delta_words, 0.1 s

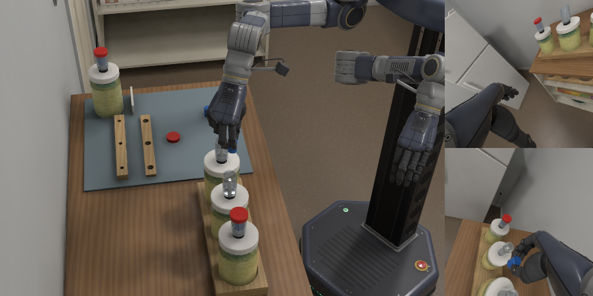R 21 1000 1123, 1 100 1, -38 2 -93, 13, tips 16 32 125, 24 60 126, 6 61 125, -10 43 56, -22 42 51. L 434 1074 1122, 0 100 0, 49 0 87, 96, tips 15 12 123, 21 -106 124, 4 -106 125, -13 -107 122, -28 -104 102. Base. Camera 2158, 0 67 74, 100 0 0

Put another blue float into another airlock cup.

R left 6 down 4 near 40 tipleft 1 close 13t502513496i498492497m500495498r500500500l500500500 L right 0 B500500500
